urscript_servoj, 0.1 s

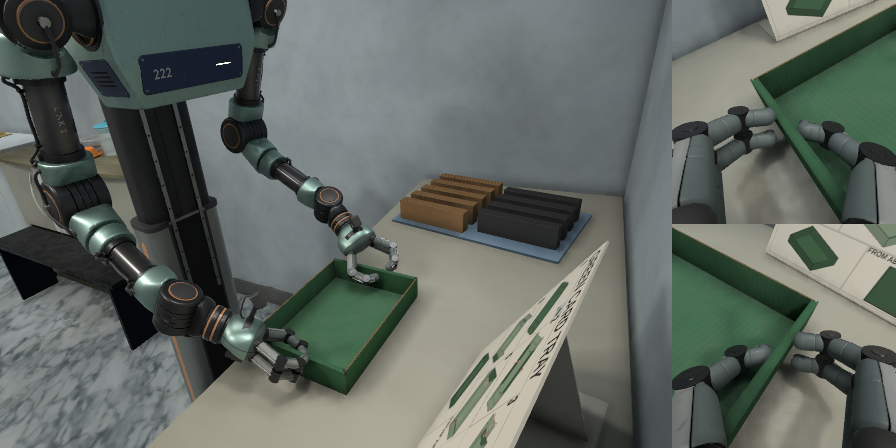R joints -18 1 86 73 -27 -11, 463 -142 37, 77 44 -46, 58 -77 25, 17, tips 0 -19 130, 12 16 130, -12 14 130. L joints -25 -5 91 72 -16 -11, 435 148 38, 85 -26 -46, -41 -88 -26, 18, tips 0 20 130, 12 -16 131, -12 -14 131. Torso joints 876. Base. Camera 876 -508 547, -59 68 -43, 78 62 -9
servoj([-0.3094, 0.0168, 1.4980, 1.2807, -0.4774, -0.1960]) # right
rq_move(220) # right
set_thumb([0.000, -0.019, 0.130]) # right
set_index([0.012, 0.016, 0.130]) # right
set_middle([-0.012, 0.014, 0.130]) # right
servoj([-0.4399, -0.0818, 1.5820, 1.2610, -0.2738, -0.1960]) # left
rq_move(219) # left
set_thumb([0.000, 0.020, 0.130]) # left
set_index([0.012, -0.016, 0.131]) # left
set_middle([-0.012, -0.014, 0.131]) # left
set_torso([0.876])
set_base([0.000, 0.000, 0.0000])

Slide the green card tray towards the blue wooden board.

servoj([-0.3060, 0.0156, 1.4865, 1.2844, -0.4765, -0.2042]) # right
rq_move(221) # right
set_thumb([0.000, -0.021, 0.129]) # right
set_index([0.012, 0.016, 0.131]) # right
set_middle([-0.012, 0.009, 0.130]) # right
servoj([-0.4369, -0.0811, 1.5731, 1.2687, -0.2745, -0.2044]) # left
rq_move(222) # left
set_thumb([0.000, 0.021, 0.130]) # left
set_index([0.012, -0.014, 0.131]) # left
set_middle([-0.012, -0.009, 0.131]) # left
set_base([0.000, 0.000, 0.0001])
